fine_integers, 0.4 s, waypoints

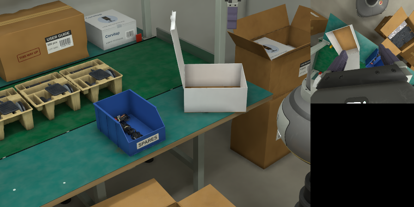R 320 -196 399, 0 0 -100, 0 100 0, 94. Camera 326 1181 916, 16 -84 -52, -99 -16 -5
31979,-19615,39904,1,-31414,0,9400

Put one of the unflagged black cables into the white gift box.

33102,-19033,39104,1,-31414,0,6000
